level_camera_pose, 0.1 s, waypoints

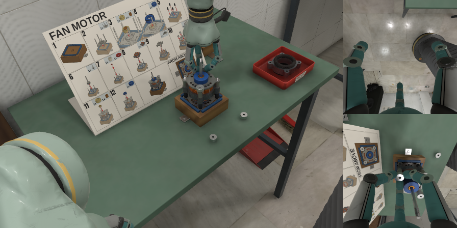R 42 553 707, 0 100 0, 20 0 -98, 14, tips 0 -16 145, 13 9 146, -12 6 145. L -127 445 125, 0 100 0, 35 0 94, 142, tips 0 82 147, 71 -41 147, -71 -41 147. Base. Camera 676, -5 72 69, 100 7 0
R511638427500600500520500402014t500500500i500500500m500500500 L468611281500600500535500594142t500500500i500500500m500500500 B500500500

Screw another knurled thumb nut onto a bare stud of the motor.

R511638427500600500453500412000t500503499i495496498m504498498
